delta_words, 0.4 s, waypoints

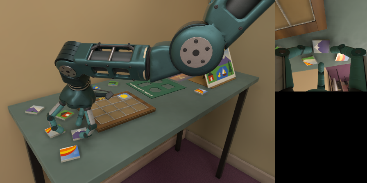R -175 356 479, -18 98 -8, -7 -10 -99, 56, tips 0 -36 142, 31 18 142, -31 18 142. Base. Camera 376, 2 42 91, 100 -4 0

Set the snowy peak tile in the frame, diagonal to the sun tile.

R down 9 tipaway 0t500500500i500500500m500500500
